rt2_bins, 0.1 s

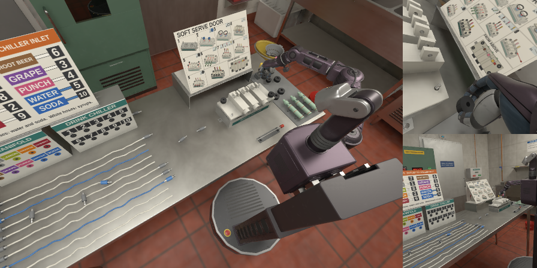R 602 -190 936, 0 -1 -100, 70 72 0, 24, tips 12 20 104, 20 57 106, 5 57 105, -8 35 47, -18 35 43. Base. Camera -108 435 1703, 48 -18 -86, -29 -96 4

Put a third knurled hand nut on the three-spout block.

0 123 133 131 128 128 148 227 128 128 128 128 128 128 128 128 128 128 128 128 128 128 128 128 128 128
